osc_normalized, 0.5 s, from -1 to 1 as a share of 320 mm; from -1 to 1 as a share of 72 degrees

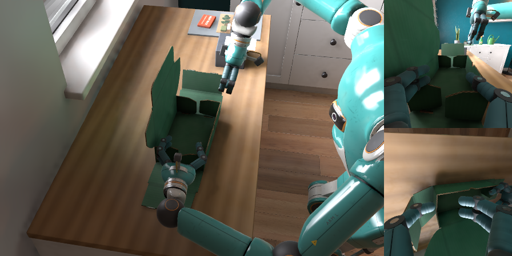R 478 -87 134, 19 32 -93, -1 95 32, 40, tips 0 -32 135, 12 25 130, -12 26 130. L 572 109 83, 6 -100 -3, -100 -6 -8, 67, tips 0 43 142, 12 -42 143, -12 -41 143. Base. Camera 403 896 951, 13 -70 -71, -99 -17 -1

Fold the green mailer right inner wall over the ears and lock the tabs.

[0.164, -0.276, 0.059, 0.206, 0.023, 0.034, 0.39, 0.000, 0.025, -0.015, 0.000, 0.000, -0.002, 0.000, 0.000, 0.002, 0.000, 0.000, 0.000, 0.000, 0.000, 0.000, -0.08, 0.000, 0.000, 0.000, 0.000, 0.000, 0.000, 0.000, 0.002, 0.003, 0.000, 0.000, 0.000]
